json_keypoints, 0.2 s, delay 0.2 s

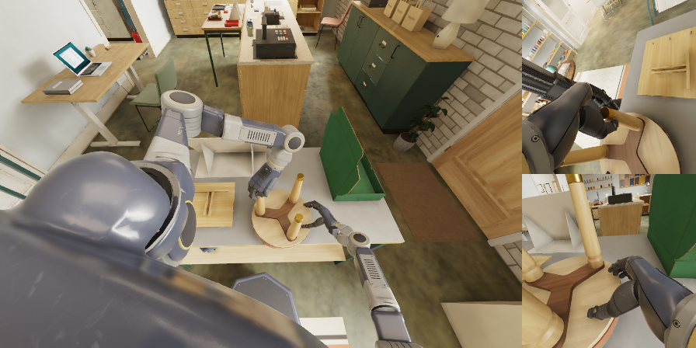R 480 30 72, -18 69 -70, 91 38 14, 86, tips 26 -4 125, 21 98 126, 5 98 125, -13 99 122, -28 99 105. L 390 219 256, 0 0 -100, 96 -29 0, 21, tips 16 -29 124, 24 -63 125, 6 -65 125, -10 -43 56, -22 -42 51. Base. Head 32 54. Camera 118 39 829, 49 31 -82, 53 -85 -1
{"right": {"points": [502.1, -53.4, 156.1, 431.8, 9.3, 64.7, 529.0, 49.9, 79.7], "thumb": [26.3, -3.7, 124.6], "index": [21.1, 97.8, 125.8], "middle": [5.3, 97.5, 124.9], "ring": [-12.8, 99.1, 121.7], "little": [-27.9, 99.0, 105.2]}, "left": {"points": [390.3, 219.6, 375.8, 409.7, 213.1, 255.8, 371.0, 225.0, 255.8], "thumb": [15.8, -28.7, 124.2], "index": [24.1, -63.4, 125.1], "middle": [5.6, -64.9, 125.5], "ring": [-9.9, -43.3, 55.6], "little": [-21.9, -41.8, 50.6]}, "base": [0.0, 0.0, 0.000], "head": [0.557, 0.941]}

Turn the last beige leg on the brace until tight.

{"right": {"points": [497.9, -51.6, 150.0, 428.7, 10.5, 57.3, 525.7, 51.4, 73.5], "thumb": [15.2, -3.8, 124.7], "index": [21.0, 97.1, 125.9], "middle": [4.0, 98.0, 125.2], "ring": [-12.4, 98.1, 121.7], "little": [-28.0, 99.4, 105.0]}, "left": {"points": [390.1, 218.2, 375.3, 413.7, 226.2, 255.2, 366.5, 209.3, 255.3], "thumb": [15.8, -23.3, 124.3], "index": [24.5, -69.2, 125.2], "middle": [5.6, -70.1, 125.2], "ring": [-9.9, -42.9, 56.6], "little": [-21.2, -41.0, 51.5]}, "head": [0.556, 0.941]}
